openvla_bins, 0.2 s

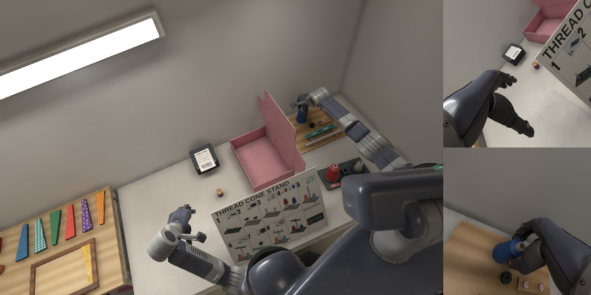R 411 -184 1331, 18 54 82, -17 -80 57, 35, tips 15 20 124, 23 70 125, 6 70 125, -10 40 61, -20 39 55. L -113 292 969, 18 55 82, -1 83 -55, 96, tips 15 12 123, 21 -106 124, 4 -106 125, -13 -107 122, -28 -104 102. Base. Camera 1151, -18 -55 -82

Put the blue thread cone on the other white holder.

124 116 108 128 128 128 52 128 128 128 128 128 128 128 128 128 128 128 127 127 127 127 128 128 128 128 128 128 255 128 128 128 128 128 128 128 128 128 128 128 128 128 128 128 128 128 128
